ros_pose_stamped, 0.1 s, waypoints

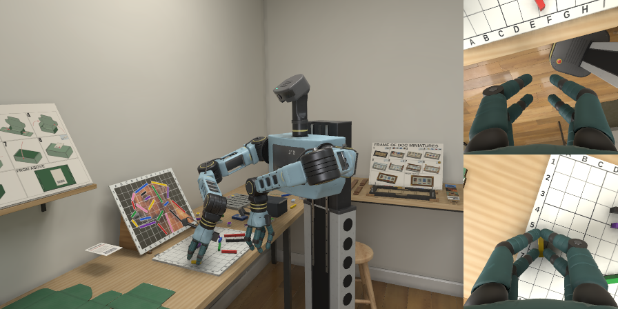R 523 -45 31, 29 -25 -92, -65 -76 0, 0, tips 19 -7 130, 19 7 130, -19 11 131, -19 -10 131. L 324 85 70, 0 0 -100, -96 -28 0, 25, tips 19 21 131, 19 -21 131, -19 -20 131, -19 20 131. Base. Camera 1000 1060 585, -50 -85 -15, -86 51 -4
right_pose: {position: {x: 0.5231, y: -0.0445, z: 0.0310}, orientation: {x: 0.918, y: -0.342, z: 0.186, w: 0.069}}
right_gripper: {position: 0.0000}
right_thumb: {thumb_x: 0.0188, thumb_y: -0.0066, thumb_z: 0.1301}
right_index: {index_x: 0.0186, index_y: 0.0067, index_z: 0.1304}
right_middle: {middle_x: -0.0186, middle_y: 0.0109, middle_z: 0.1313}
right_ring: {ring_x: -0.0186, ring_y: -0.0099, ring_z: 0.1314}
left_pose: {position: {x: 0.3242, y: 0.0855, z: 0.0698}, orientation: {x: 0.799, y: -0.602, z: -0.001, w: 0.001}}
left_gripper: {position: 0.0253}
left_thumb: {thumb_x: 0.0185, thumb_y: 0.0208, thumb_z: 0.1310}
left_index: {index_x: 0.0186, index_y: -0.0207, index_z: 0.1311}
left_middle: {middle_x: -0.0186, middle_y: -0.0203, middle_z: 0.1308}
left_ring: {ring_x: -0.0186, ring_y: 0.0201, ring_z: 0.1309}
base: {forward: 0.0000, left: 0.0000, turn_left: 0.000}

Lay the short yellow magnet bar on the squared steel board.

right_pose: {position: {x: 0.5233, y: -0.0473, z: 0.0245}, orientation: {x: 0.916, y: -0.349, z: 0.186, w: 0.073}}
right_thumb: {thumb_x: 0.0188, thumb_y: -0.0050, thumb_z: 0.1294}
right_index: {index_x: 0.0186, index_y: 0.0034, index_z: 0.1287}
right_middle: {middle_x: -0.0186, middle_y: 0.0035, middle_z: 0.1286}
right_ring: {ring_x: -0.0186, ring_y: -0.0026, ring_z: 0.1284}
left_pose: {position: {x: 0.3243, y: 0.0855, z: 0.0695}, orientation: {x: 0.801, y: -0.598, z: -0.002, w: -0.002}}
left_gripper: {position: 0.0256}
left_thumb: {thumb_x: 0.0185, thumb_y: 0.0214, thumb_z: 0.1310}
left_index: {index_x: 0.0186, index_y: -0.0215, index_z: 0.1311}
left_middle: {middle_x: -0.0186, middle_y: -0.0212, middle_z: 0.1309}
left_ring: {ring_x: -0.0186, ring_y: 0.0210, ring_z: 0.1308}
base: {forward: 0.0000, left: 0.0002, turn_left: 0.000}
